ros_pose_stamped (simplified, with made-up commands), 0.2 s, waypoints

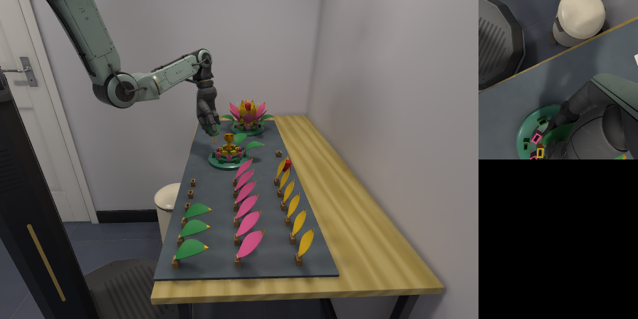R 480 -20 126, -12 -80 -59, 15 58 -80, 0, tips 20 46 149, 31 63 150, 8 62 150, -13 52 68. Base. Camera -52 -815 509, 56 68 -47, 77 -64 0
pose: {position: {x: 0.4804, y: -0.0205, z: 0.1259}, orientation: {x: -0.094, y: -0.887, z: 0.451, w: 0.021}}
gripper: {position: 0.0000}
thumb: {thumb_x: 0.0197, thumb_y: 0.0465, thumb_z: 0.1486}
index: {index_x: 0.0313, index_y: 0.0625, index_z: 0.1502}
middle: {middle_x: 0.0076, middle_y: 0.0621, middle_z: 0.1503}
ring: {ring_x: -0.0133, ring_y: 0.0519, ring_z: 0.0679}
base: {forward: 0.0000, left: 0.0000, turn_left: 0.000}

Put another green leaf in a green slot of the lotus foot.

pose: {position: {x: 0.5090, y: -0.0018, z: 0.1158}, orientation: {x: -0.018, y: -0.893, z: 0.450, w: -0.013}}
thumb: {thumb_x: 0.0199, thumb_y: 0.0542, thumb_z: 0.1465}
index: {index_x: 0.0303, index_y: 0.0586, index_z: 0.1488}
middle: {middle_x: 0.0075, middle_y: 0.0583, middle_z: 0.1479}
ring: {ring_x: -0.0133, ring_y: 0.0520, ring_z: 0.0679}
